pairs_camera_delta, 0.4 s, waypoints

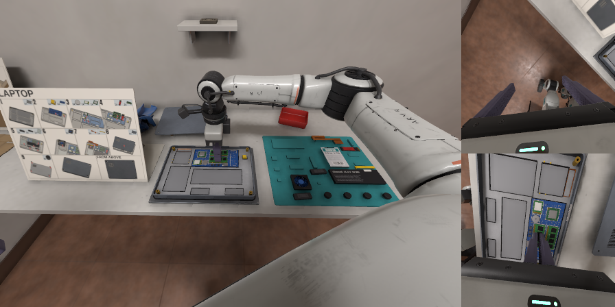R -46 12 582, 0 68 73, 1 -73 68, 5. L -412 181 208, 0 68 73, 66 -55 52, 128. Base. Head -24 47. Camera 1274, 0 -68 -73

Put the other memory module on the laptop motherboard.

R: position x=+0 y=+7 z=+8 rotation rx=+0.1 ry=+0.3 rz=+0.4 grip=+3 | L: position x=+0 y=+0 z=-1 | base forward=+0 left=+0 turn_left=-0.1
